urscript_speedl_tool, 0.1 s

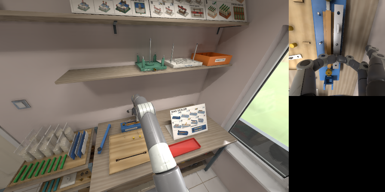R -87 796 784, -3 100 3, -28 -4 96, 0, tips 0 -13 157, 30 95 177, 0 9 159, -30 96 176. Base. Camera 886, 0 53 85, 100 0 0

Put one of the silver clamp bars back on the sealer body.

speedl(in_tool([0.000, 0.001, 0.035, 0.00, 0.00, 0.00]), a=5)
rq_move(255)
set_thumb([0.000, 0.000, 0.000])
set_index([0.000, 0.000, 0.000])
set_middle([0.000, 0.000, 0.000])
set_ring([0.000, 0.000, 0.000])
set_base([0.000, 0.000, 0.00])
